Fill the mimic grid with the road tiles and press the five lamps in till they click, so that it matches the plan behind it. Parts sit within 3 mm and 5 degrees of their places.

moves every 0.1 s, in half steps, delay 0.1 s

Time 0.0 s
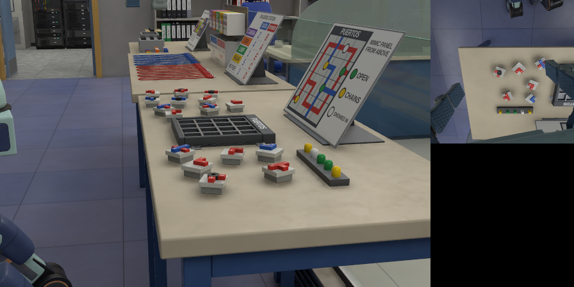C517 R471514488501600500459501591138e390441523

hold
B501502500
B505506500
B510512500
B514517500
B518523500
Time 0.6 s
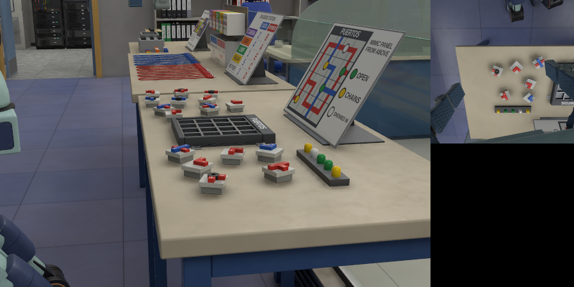C517 R472514492501600500459500591138e391441526

B522527500
B525531500
B527533500
B528535500
B528535500
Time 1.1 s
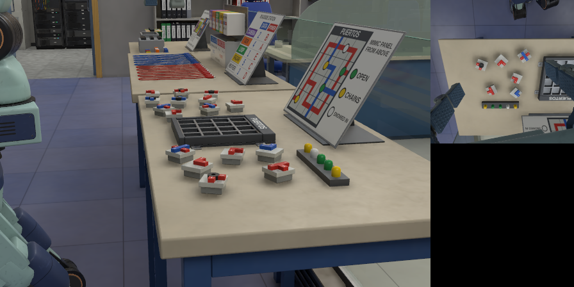C517 R478514513501600500459501591138e396441545

B527534500
B526533500
B524530500
B521526500
B518522500
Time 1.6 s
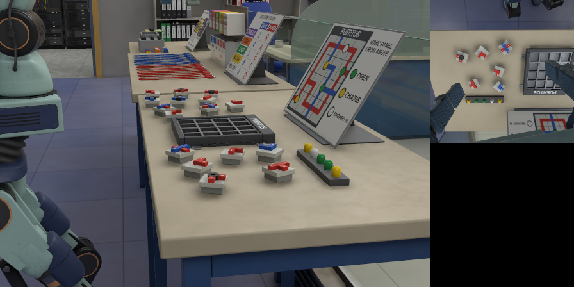C517 R483514535501600499459501591138e401441568

B514517500
B510512500
B505506500
hold
hold
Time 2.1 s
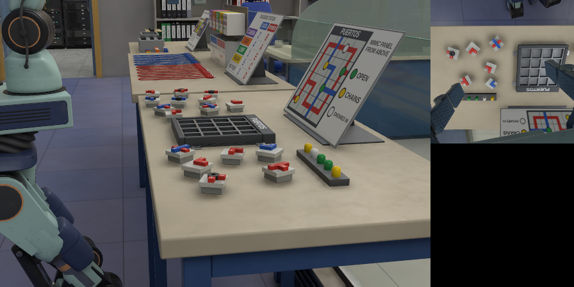C517 R486514544501600499459501591138e404441578

R501514494500502500460
R503530488500506500460
R508556474500520500460
R509580463500534500460
R509598456500542500460
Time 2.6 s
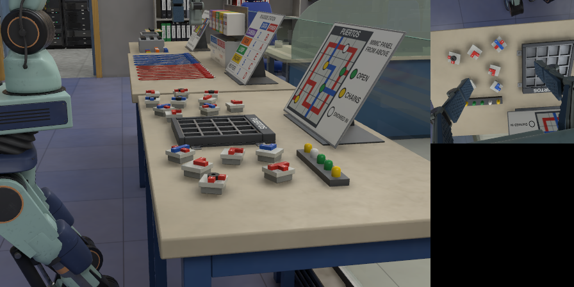C517 R487523539500600500469501595105e407441578

R512604453500548500464
R513606450500550500500
R513608450499550498500
R511608449499550498500
R511606449499548498500
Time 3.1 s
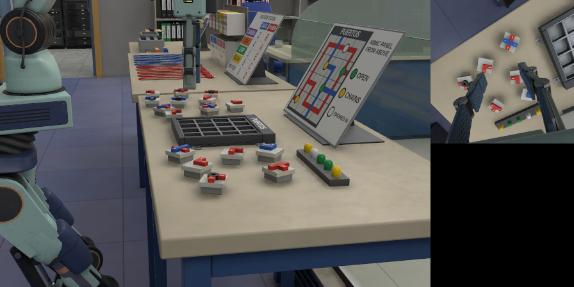C517 R490552526500600500514500599062e424447576

R513600450499546498500
R512590453499544498500
R510576460499534498500
R509558468499524498500
R507538480499514498500
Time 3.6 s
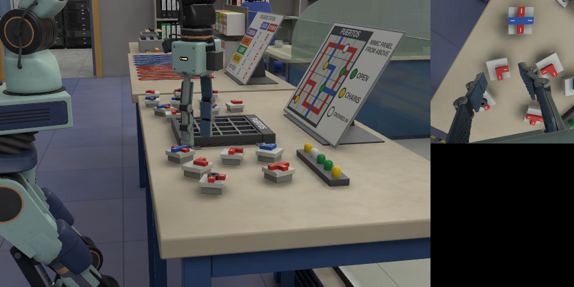C517 R492577513499600501550500586062e443458569

R503522488
R501510494
hold
hold
hold
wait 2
